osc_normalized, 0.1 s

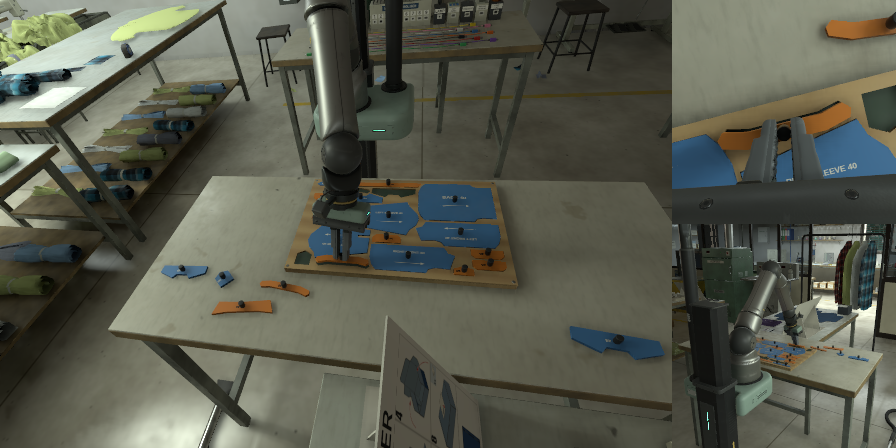R 646 77 47, 31 -6 -95, -17 -99 0, 11. Base. Camera 1104 217 616, -68 -21 -71, -17 98 -12

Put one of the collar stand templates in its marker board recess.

[0.000, 0.000, -0.016, 0.000, 0.000, 0.000, 1.00, 0.000, 0.000, 0.000]
